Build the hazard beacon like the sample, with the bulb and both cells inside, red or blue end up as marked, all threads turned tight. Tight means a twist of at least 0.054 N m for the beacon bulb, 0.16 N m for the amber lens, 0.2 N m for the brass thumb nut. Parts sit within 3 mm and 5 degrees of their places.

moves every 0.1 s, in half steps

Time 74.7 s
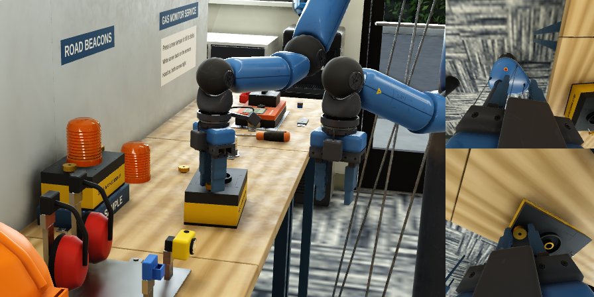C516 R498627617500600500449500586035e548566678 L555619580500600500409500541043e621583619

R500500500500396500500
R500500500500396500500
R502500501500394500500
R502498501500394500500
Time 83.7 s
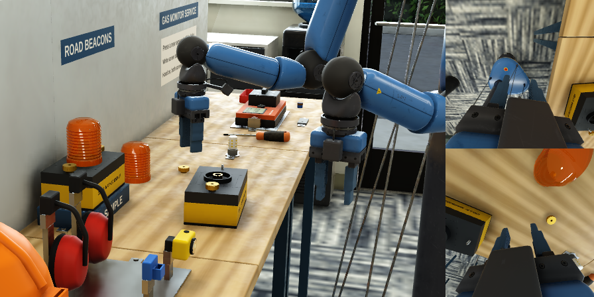C516 R483625684500600499445501584046e557579710 L555619580500600500409500541043e621583619

R481512590502412501500
R482514586502416501500
R484530572502436501500
R487546555502458501500
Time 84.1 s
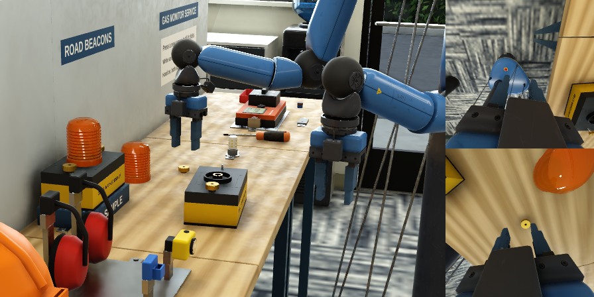C516 R479631701500600499410501543046e558579715 L555619580500600500409500541043e621583619

R493546536502478501500
R497536518502492501500
R498520506
hold
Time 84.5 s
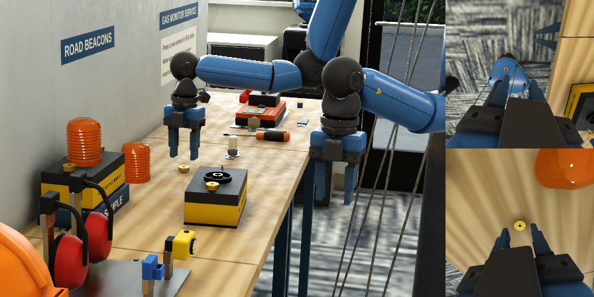C516 R478637705500600500407500537046e558579716 L555619580500600500409500541043e621583619

hold
hold
R502520501500500500497
R502540501
R502542501
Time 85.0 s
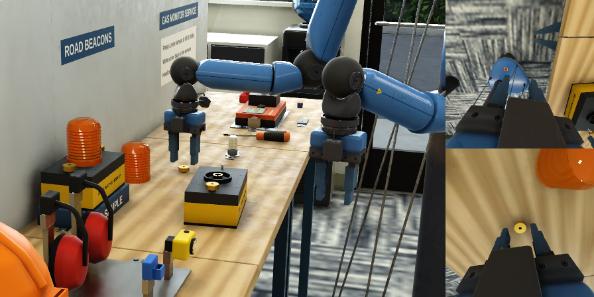C516 R479642705500600500407500537046e558579716 L555619580500600500409500541043e621583619

R500534500
R500518500
hold
R500500500
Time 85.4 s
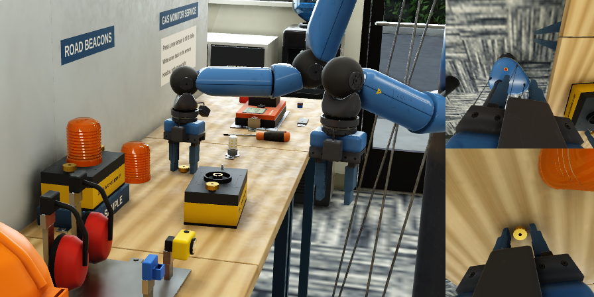C516 R479646705500600500407500537043e557579716 L555619580500600500409500541043e621583619

R500500500500500500460
R500500500500500500460
R500498500500500500471
hold
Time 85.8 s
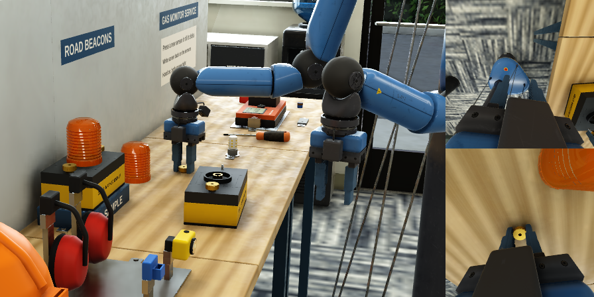C516 R479646705500600500407500537026e557579716 L555619580500600500409500541043e621583619

hold
hold
R500480500
R502460496500496500500
R508456486500482500500
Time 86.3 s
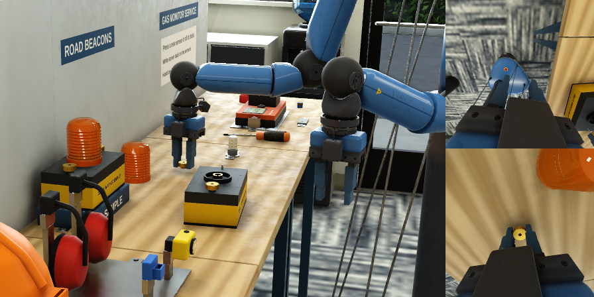C516 R479642705500600500407500536026e558579716 L555619580500600500409500541043e621583619

R514460473500464500500
R520462459500442500500
R528464447500424500500
R531464439500416500500
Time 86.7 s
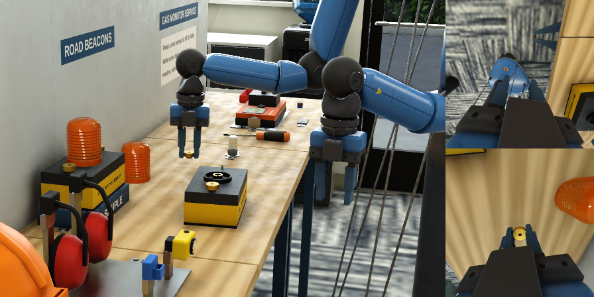C516 R483633696499600500400499495026e561580714 L555619580500600500409500541043e621583619

R530462437499414497500
R530462435499412497500
R530462435500410500500
R531462437500410500500
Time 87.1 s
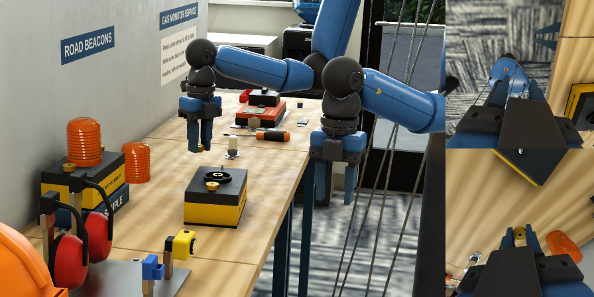C516 R490625681500600501426500433026e563580711 L555619580500600500409500541043e621583619

R531462437498410499500
R530462435498412499500
R530462435500412500500
R530462437498412504500
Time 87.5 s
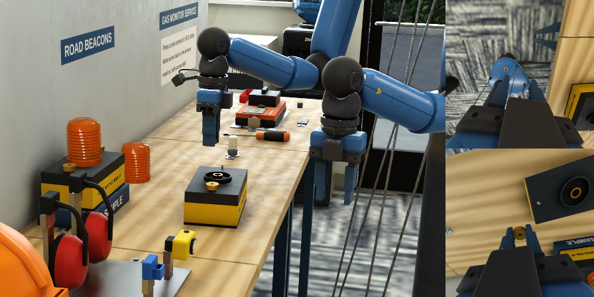C516 R497617667499600500485500401026e562580707 L555619580500600500409500541043e621583619

R527464438495416507500
R523470447494428508500
R518480458497444507500
R515506476503464497500
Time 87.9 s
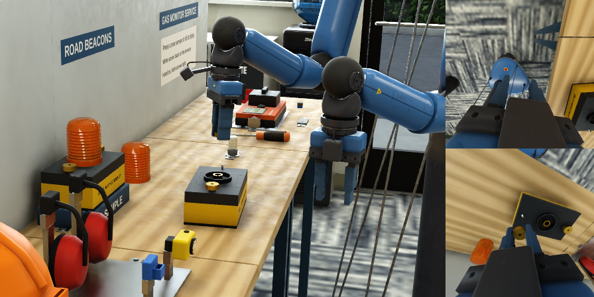C516 R502610655495600496539499408026e563580704 L555619580500600500409500541043e621583619

R508532491508482491500
R503540497506494492500
R500532500
R499516502
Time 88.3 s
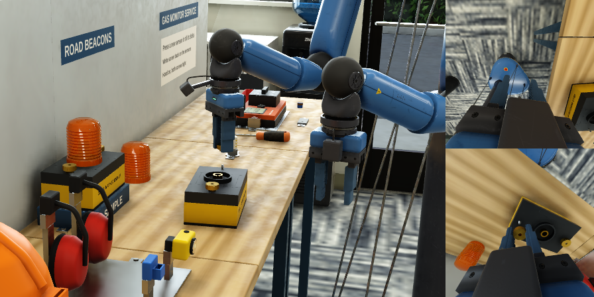C516 R503617654500600500547500412026e562579703 L555619580500600500409500541043e621583619

hold
hold
hold
R500516500
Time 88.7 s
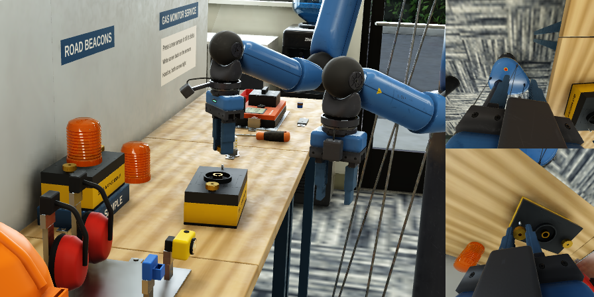C516 R503618654500600500546500411026e563579703 L555619580500600500409500541043e621583619

R500532500
R500530500
R502522501
R502516501
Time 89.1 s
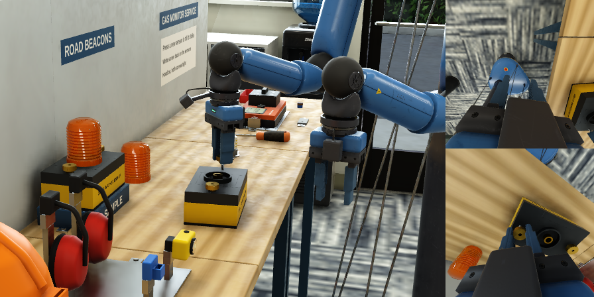C516 R503624654500600500546500411026e564580704 L555619580500600500409500541043e621583619

R500512500
R500512500
R500512500
hold
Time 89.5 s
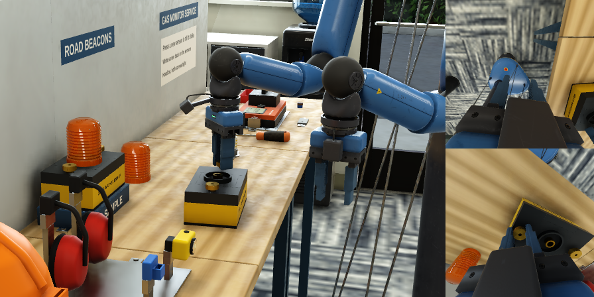C516 R503627654500600500546500411026e564580704 L555619580500600500409500541043e621583619

hold
R500502500500546500500
R500502500500592500500
R500502500500608500500
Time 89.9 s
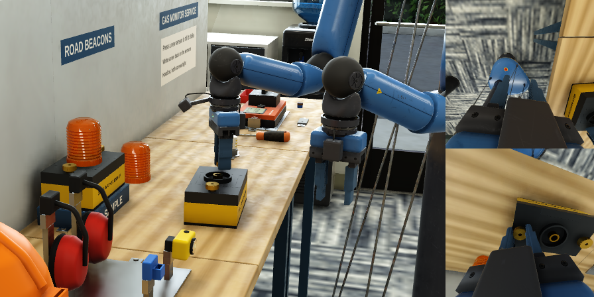C516 R503627654500600500514500401026e564580704 L555619580500600500409500541043e621583619

R500502500500610500500
R500502500500610500500
R502502501500610500500
R502502501500610500500
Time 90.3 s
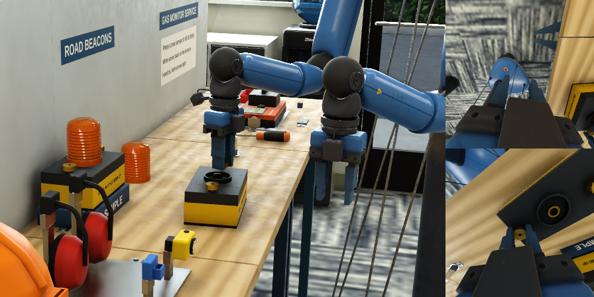C516 R503627654500600500445500416026e564580704 L555619580500600500409500541043e621583619

R502502501500610500500
R502502501500610500500
R502502501500612500500
R502502501500612500500
